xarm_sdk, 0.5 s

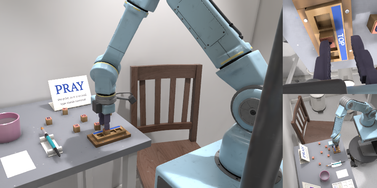R 461 209 853, 0 0 -100, 100 0 0, 28. Camera -230 563 1281, 75 -54 -37, -57 -82 4
arm.set_servo_cartesian([460.6, 208.9, 852.7, -179.8, -0.1, 90.2])
arm.set_gripper_position(330)

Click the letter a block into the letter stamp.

arm.set_servo_cartesian([460.9, 208.3, 843.3, -179.8, -0.1, 90.1])
